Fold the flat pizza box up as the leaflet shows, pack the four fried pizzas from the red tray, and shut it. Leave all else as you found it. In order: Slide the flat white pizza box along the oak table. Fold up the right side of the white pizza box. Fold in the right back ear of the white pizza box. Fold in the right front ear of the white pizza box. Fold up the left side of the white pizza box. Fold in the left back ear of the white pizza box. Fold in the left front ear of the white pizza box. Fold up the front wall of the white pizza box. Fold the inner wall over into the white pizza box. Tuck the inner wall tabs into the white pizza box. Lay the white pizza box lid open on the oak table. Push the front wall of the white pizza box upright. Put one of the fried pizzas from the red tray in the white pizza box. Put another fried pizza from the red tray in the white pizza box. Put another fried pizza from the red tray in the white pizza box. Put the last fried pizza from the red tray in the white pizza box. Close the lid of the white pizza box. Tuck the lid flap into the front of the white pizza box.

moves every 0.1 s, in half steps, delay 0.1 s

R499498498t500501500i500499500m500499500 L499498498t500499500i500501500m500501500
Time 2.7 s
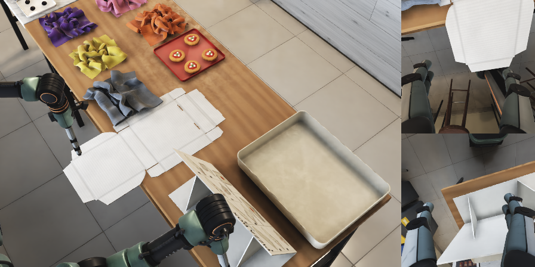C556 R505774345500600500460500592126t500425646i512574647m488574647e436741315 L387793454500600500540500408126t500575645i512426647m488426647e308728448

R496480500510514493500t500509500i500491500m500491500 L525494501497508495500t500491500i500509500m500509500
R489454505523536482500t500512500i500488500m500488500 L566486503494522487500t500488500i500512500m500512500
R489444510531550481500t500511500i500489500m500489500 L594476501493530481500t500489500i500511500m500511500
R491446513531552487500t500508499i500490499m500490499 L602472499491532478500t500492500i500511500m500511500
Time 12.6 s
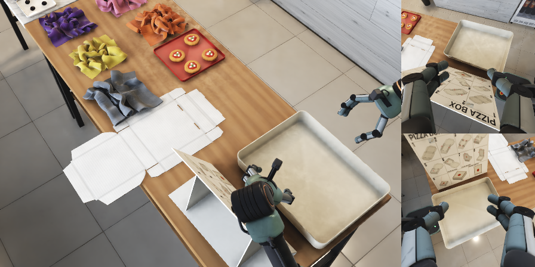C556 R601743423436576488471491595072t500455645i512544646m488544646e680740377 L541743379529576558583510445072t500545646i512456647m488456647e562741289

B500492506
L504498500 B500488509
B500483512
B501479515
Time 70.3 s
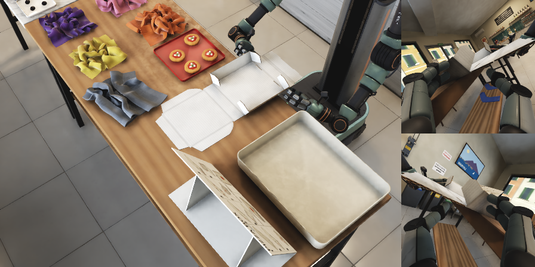C556 R548831574520468407416445501070t500456646i512543647m488543647e589797658 L582831528418468548525555580069t500543646i512457647m488458647e672796542

R523496480508478489500 L487496528507522492500
R515496486506484486500 L490496520511516490500
R511494490503496483500 L494494514514506491500
R513488489503504474500m500493500 L494490516523496489500m500507500
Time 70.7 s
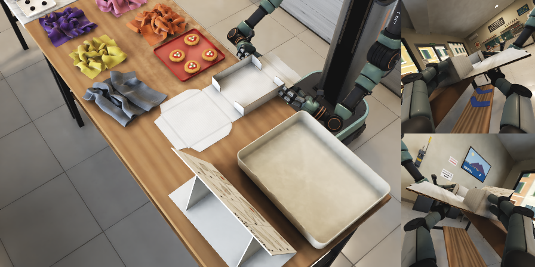C556 R551830571526469409411455490074t500456646i512544647m488549647e589797655 L579830533422469554537546581073t500543646i512455646m488451646e669796542

R514484487503510465500i500498500m500491500 L491484518533490486500i500503500m500509500
R511484486504512462500t500508499i500493500m500492500 L490484516534488483500t500494499i500506500m500508501
R507484483508514461500t500514498i500488499m500487500 L486484513535488481500t500493499m500508501
R505484482508516463500t500508499i500492500m500491500 L485484510535484481500t500495500m500507501
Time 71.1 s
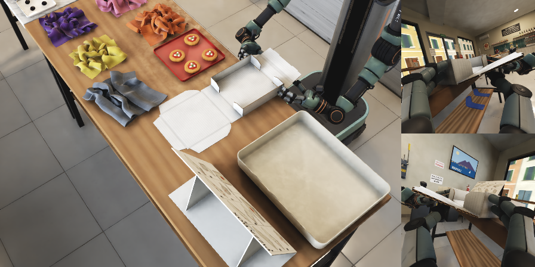C556 R552827570510466406403477498072t500459645i512545646m488551646e597798658 L578827534414466539533524591072t500541645i512455646m488449646e675798550

R503484483510518462500t500501500i500495500m500493500 L485484510532482480500
R502484481513518463500 L484484508532482478500i500505500
R499482480516518464500m500494501 L483484506530482474500
R495482480518518464500 L481484502528484471500
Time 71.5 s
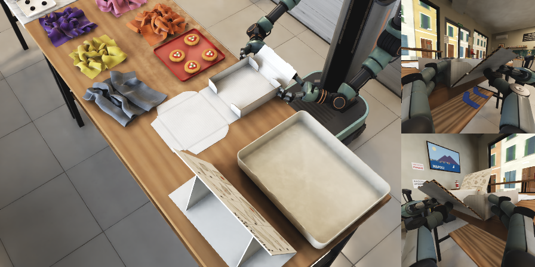C556 R551824566486476404401506513068t500463645i512544646m488552646e615798663 L574824534405475516518494598069t500537645i512455646m488447646e685798565

R493482481520516464500 L479484499529484468500
R491484482520514464500 L479484497528486471500t500501500
R487484482518510464500t500498500i500496500m500493500 L479484494529488473500t500502500i500503501m500507500
R484484485515504462500t500497500 L480484492533494473500t500503500i500502501
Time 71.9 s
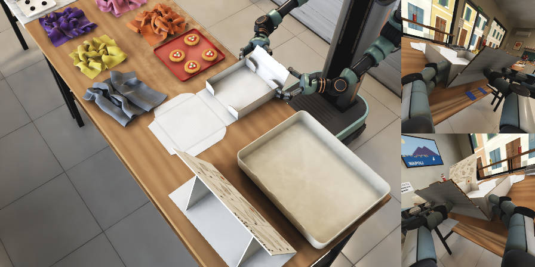C556 R549822563472494404407526526069t500462645i512545646m488553646e624796663 L571822533400493503505475597070t500538645i512456646m488447646e688797573

R482484486512500456500i500497501 L481484489537500475500t500503500m500506500
R481484489509498455500t500500501i500496501m500492501 L484484485538504477500t500499500i500503500m500508500
R481484489510496457500t500502501i500496501m500491501 L483484484540504476500t500497500i500505500m500510501
R480486487513496458500t500503500i500496500 L482486486537504475500
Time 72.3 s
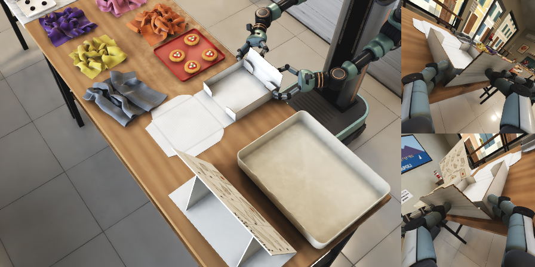C556 R544818560473514405420553530071t500460645i512543646m488554646e623797662 L567819529401513503496448585071t500540645i512457646m488446646e687797573

R482488486517496461500 L481488489533506473500
R483490484524494466500 L480490490526506467500
R484492481530492470500 L478492491519508462500
R486496480533490473500 L477496493517510461500
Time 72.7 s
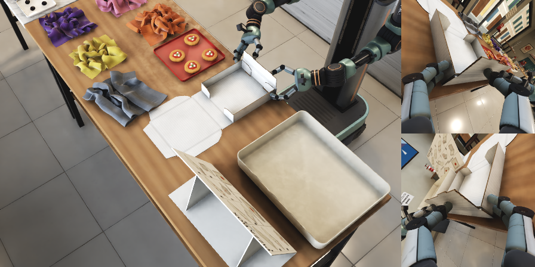C556 R540817558481533407432564537069t500462645i512543646m488554646e617798660 L564817526406532510486436576069t500538645i512457646m488446646e684798569

R486498480536490474500 L477498493516510459500t500501500i500502500m500509500
R488498479537492475500t500499500i500497500m500492500 L478500495513508458500t500502500i500502500m500507500
R488500479537492475500t500498500 L476500496510508457500t500503500i500501500
R489502483538490477500i500498500m500494500 L480502496510510457500t500503500
